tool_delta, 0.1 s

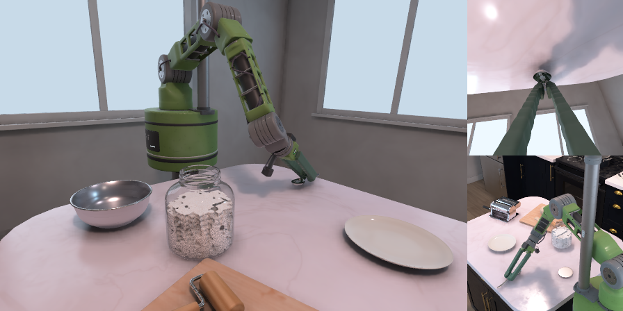R 267 286 846, 56 57 60, -73 0 68, 5. Camera 324, 1 26 97, 100 -2 0

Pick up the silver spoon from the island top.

R478503481499502508495
